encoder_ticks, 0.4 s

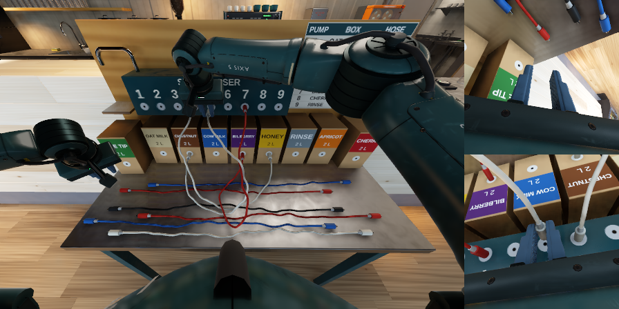R joints 109 -4 -98 63 -97 79 -111, 585 79 1071, 51 -1 -86, 0 100 -1, 14. L joints 112 76 -116 126 -119 84 -87, 429 383 954, 39 32 -86, -65 76 0, 26. Torso joints 367. Base. Head 0 41. Camera 113 0 1302, 75 0 -66, 0 -100 0
3290,1999,933,2768,940,2947,784,14,3322,2918,728,3486,691,2999,1052,26,367,0,0,2048,2049,2518

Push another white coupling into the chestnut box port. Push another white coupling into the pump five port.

3276,1984,931,2695,936,2926,724,0,3321,2918,728,3485,692,2998,1052,26,367,0,0,2048,2049,2518
